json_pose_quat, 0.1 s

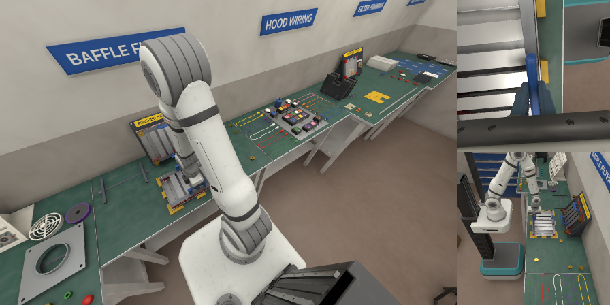R 373 39 79, -4 -1 -100, -100 1 4, 13. Base. Camera -13 107 769, 53 -36 -77, -56 -83 0
{"arm": {"position": [0.373, 0.039, 0.079], "rotation": [0.015, 0.704, -0.710, -0.011], "gripper": 0.013}, "base": [0.000, 0.000, 0.000]}

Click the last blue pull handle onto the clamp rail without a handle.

{"arm": {"position": [0.373, 0.039, 0.077], "gripper": 0.000}}
